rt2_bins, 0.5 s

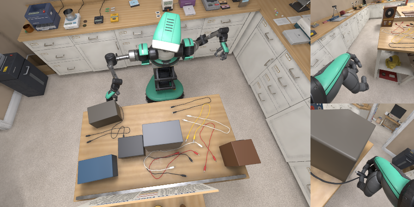R 517 -517 28, 22 5 -97, 23 -97 0, 0, tips 19 36 106, 19 56 108, 7 45 62, -10 43 56, -22 42 51. L 255 452 131, 26 -39 -88, -82 -57 1, 17, tips 17 -24 107, 17 -69 108, 6 -43 74, -10 -40 66, -21 -40 59. Base. Camera 1086 -149 1110, -43 0 -90, 10 99 -5

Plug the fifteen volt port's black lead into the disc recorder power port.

0 136 130 127 128 128 128 255 127 127 128 128 128 127 128 128 128 128 128 128 128 128 128 128 128 128 128 128 128 208 128 128 128 128 128 128 128 128 128 128 128 128 128 128 128 128 128 128
